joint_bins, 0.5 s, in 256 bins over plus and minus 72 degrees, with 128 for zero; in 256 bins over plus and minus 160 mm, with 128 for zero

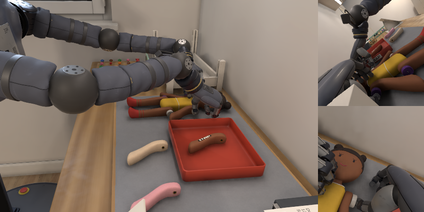R joints 80 11 -85 59 57 -54 59, 721 3 807, 0 23 -97, 100 1 0, 24, tips 31 20 124, 15 74 125, 6 43 74, -10 40 66, -22 40 59. L joints 68 27 -60 44 125 -70 -83, 675 126 822, 8 -44 -89, -12 88 -45, 43, tips 16 -24 123, 21 -82 126, 4 -82 125, -13 -82 121, -27 -85 109. Torso joints 569. Base. Camera 551 -733 1217, 2 89 -46, 100 -1 2

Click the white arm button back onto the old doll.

128 131 128 133 129 127 124 66 114 128 129 128 128 128 128 128 128 128 128 128 128 128 128 132 128 123 132 120 130 136 141 127 140 130 128 128 128 128 128 128 128 128 128 128 128 128 128 128 128 128
